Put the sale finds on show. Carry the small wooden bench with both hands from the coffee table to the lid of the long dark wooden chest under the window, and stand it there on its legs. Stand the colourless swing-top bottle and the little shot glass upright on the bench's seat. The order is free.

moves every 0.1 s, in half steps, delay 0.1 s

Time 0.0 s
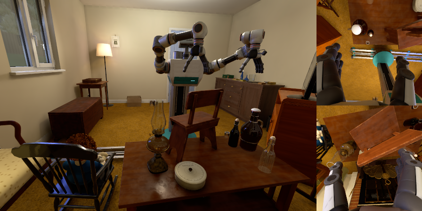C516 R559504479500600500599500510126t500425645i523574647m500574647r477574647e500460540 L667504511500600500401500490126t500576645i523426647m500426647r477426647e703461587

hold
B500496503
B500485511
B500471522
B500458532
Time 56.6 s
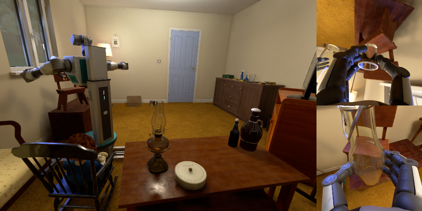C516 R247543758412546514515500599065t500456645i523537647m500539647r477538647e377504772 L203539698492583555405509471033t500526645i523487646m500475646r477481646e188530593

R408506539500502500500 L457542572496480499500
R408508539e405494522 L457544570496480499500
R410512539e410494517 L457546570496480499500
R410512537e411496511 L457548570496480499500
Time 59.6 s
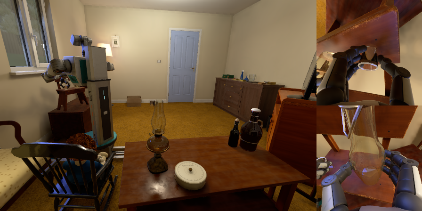C516 R195563779412546515517500599069t500454645i523539647m500541647r477540647e325509777 L178577737478588541421509439037t500528645i523486646m500473646r477479646e207535629

Rt500495500i500507500m500506500r500507500 Lt500506500i500491500m500494500r500493500
Rt500489500i500515499m500511500r500512500 Lt500512500i500481500m500489501r500486500
R500500500t500486500i500518500m500515500r500516500 Lt500516500i500476501m500484501r500482500
Rt500482500i500518500m500516500r500517500 Lt500518500i500475500m500481500r500480500
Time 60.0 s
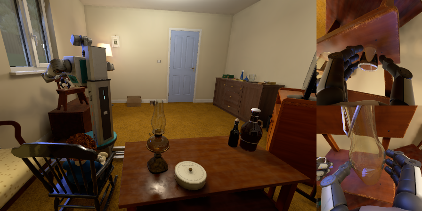C516 R196563779412546515517500599083t500448645i523549647m500549647r477548647e325509777 L178578737478588541421509439051t500535645i523474646m500465646r477470646e207535629

Rt500485501i500516500m500514500r500517500 Li500482500m500486500r500485500
Rt500490500m500512499r500512499 Lt500508500m500493500
Rt500494499 Lt500503500m500499500
Lm500502500r500498500
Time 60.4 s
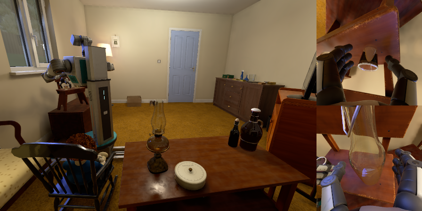C516 R196563779412546515517500599117t500432646i523568647m500567647r477567647e325509777 L178578737478588541421509439081t500549645i523453647m500450647r477453646e207535629

hold
Rt500499500
R502498500 L500498500
R515484497 L503486496
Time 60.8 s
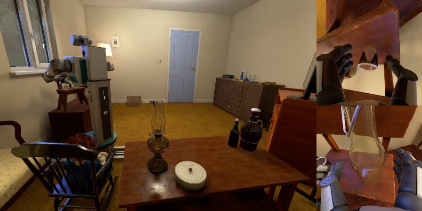C516 R196563779412546515517500599120t500430645i523568647m500568646r477568646e325509777 L178578737478588541421509439079t500549645i523452647m500452647r477452647e207535629

R529466495 L503472492
R542452493 L506460491
R546448490 L506456489
R549450488 L507454485
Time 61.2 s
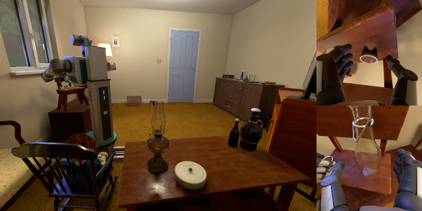C516 R203556778412546515517500598120t500430645i523568647m500568646r477568646e332506778 L179571735478588542421509439079t500549645i523452647m500452647r477452647e205533628

R549452488 L512450478
R549454486e553478499 L523446461e473486467
R549460484e553480497 L532442443
R547464484 L536440433
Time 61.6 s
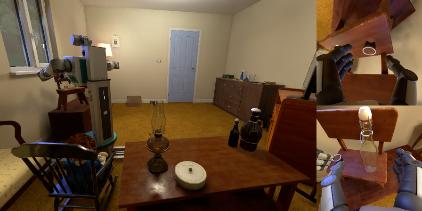C516 R215544775412546515517500598120t500430645i523568647m500568646r477568646e347501779 L184558727478588542421509439079t500549645i523452647m500452647r477452647e199530620

R546468484 L538442432
R546470484 L538444434
R543470485 L535448439
R533476487 L527460452
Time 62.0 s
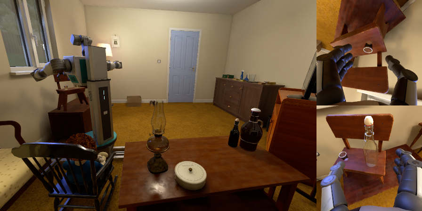C516 R224538772412546515517500598120t500430645i523568647m500568646r477568646e355500778 L191547714478588542421509439079t500549645i523452647m500452647r477452647e195530612

R522484492 L518474467
L509488483
R502498500 L503496496
hold
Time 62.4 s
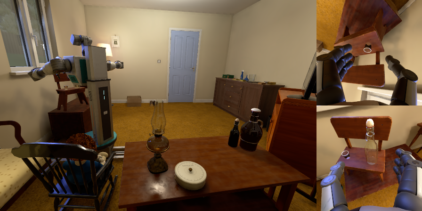C516 R228535770412546515517500598120t500430645i523568647m500568646r477568646e360500777 L195542708478588542421509439079t500549645i523452647m500452647r477452647e192528608

hold
hold
hold
hold
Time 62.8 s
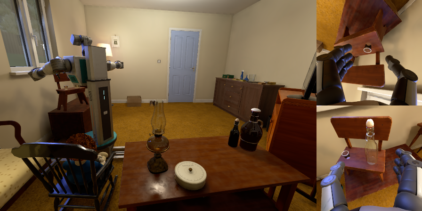C516 R228535771412546515517500599120t500430645i523568647m500568646r477568646e360500777 L195542708478588541421509439079t500549645i523452647m500452647r477452647e193528608

hold
hold
hold
hold
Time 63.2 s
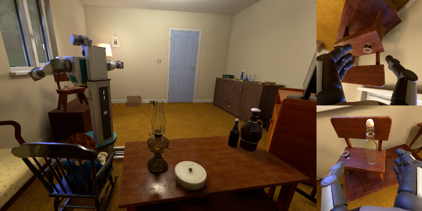C516 R228535771412546515517500599120t500430645i523568647m500568646r477568646e360500777 L195542708478588541421509439079t500549645i523452647m500452647r477452647e193528608

done
